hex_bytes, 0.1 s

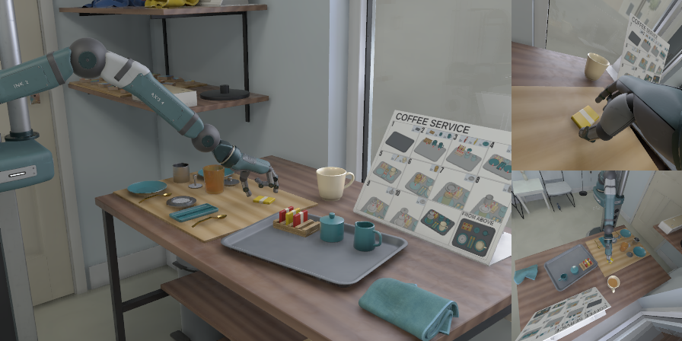R 4 543 1579, 16 94 30, 99 -14 -9, 41, tips 15 9 124, 15 85 125, 6 44 74. Base. Camera 586, -1 29 96, 100 2 0

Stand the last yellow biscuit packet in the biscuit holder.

7FF8077FD7F98848B9932800800800800800800800800800800800800
